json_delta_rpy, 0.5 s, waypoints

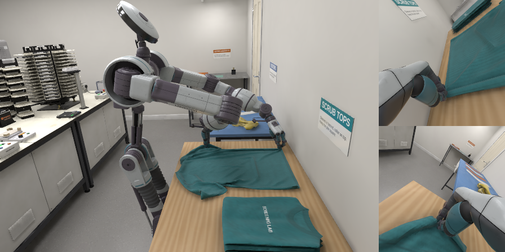R 329 272 27, -1 0 -100, 0 100 0, 0, tips 21 45 153, 30 62 154, 8 60 154. L 813 220 35, 23 -10 -97, -36 91 -18, 0, tips 21 -51 153, 31 -61 154, 7 -63 154. Base. Camera 436 -1324 763, -13 93 -35, 99 11 -7

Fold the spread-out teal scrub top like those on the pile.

{"right": {"position": {"x": -9.7, "y": 21.4, "z": 12.0}, "thumb": {"thumb_x": 4.2, "thumb_y": 35.2, "thumb_z": -15.2}, "index": {"index_x": -2.0, "index_y": -23.0, "index_z": -11.3}, "middle": {"middle_x": -0.6, "middle_y": -11.3, "middle_z": -6.4}}, "left": {"position": {"x": -0.1, "y": 0.1, "z": 0.0}, "thumb": {"thumb_x": 4.8, "thumb_y": -34.5, "thumb_z": -17.0}, "index": {"index_x": -3.1, "index_y": 23.4, "index_z": -11.6}, "middle": {"middle_x": 0.5, "middle_y": 10.9, "middle_z": -6.2}}, "base": {"forward": -0.1, "left": 0.0, "turn_left": 0.0}}
